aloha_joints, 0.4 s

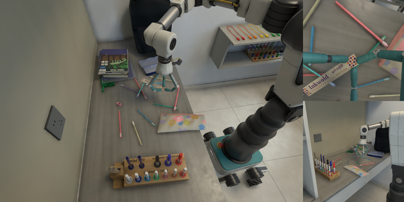R joints 88 69 -98 110 -95 76 151, 450 -281 60, 1 6 -100, 33 94 6, 20, tips 0 -18 167, 12 6 166, -14 9 167. Torso joints 308. Base. Camera 621 250 697, -12 -60 -79, -97 23 -3
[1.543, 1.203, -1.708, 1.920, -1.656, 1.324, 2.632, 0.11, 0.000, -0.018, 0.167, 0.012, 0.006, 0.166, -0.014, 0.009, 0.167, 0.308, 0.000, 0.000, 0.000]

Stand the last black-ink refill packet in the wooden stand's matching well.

[1.521, 1.135, -1.509, 1.656, -1.104, 1.177, 2.631, 0.09, 0.000, -0.016, 0.166, 0.011, 0.006, 0.166, -0.012, 0.006, 0.166, 0.308, 0.000, 0.000, 0.000]
